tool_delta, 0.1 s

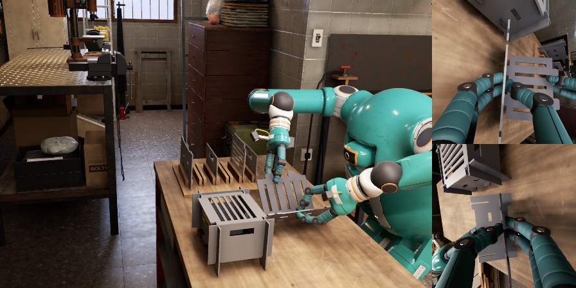R 180 461 1067, -10 78 -62, -19 60 78, 0, tips 0 -7 144, 12 6 146, -12 7 146. L 239 501 957, -67 62 42, -25 -72 65, 0, tips 0 8 144, 12 -6 146, -12 -6 146. Base. Camera 571, 1 32 95, 100 -3 0

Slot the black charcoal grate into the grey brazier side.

R498500503501500500501t500527482i500477487m500477487 L500501499500500500500t500472482i500523487m500525485 B500500500
